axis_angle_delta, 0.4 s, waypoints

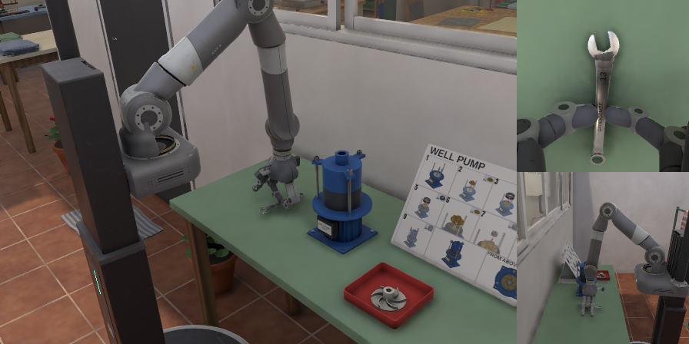R 457 4 25, 0 10 -99, -1 99 10, 6, tips 0 -17 158, 30 114 166, 0 12 160, -30 111 168. Camera -330 -1245 891, 44 78 -45, 85 -53 -8

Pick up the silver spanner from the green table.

position: 0.0 0.1 -1.8; rotation: 0.89 -0.42 0.15 0.3; gripper: 0.0; thumb: 0.0 0.2 -0.1; index: 0.0 0.2 -0.2; middle: 0.0 -0.4 -0.2; ring: 0.0 0.5 -0.5
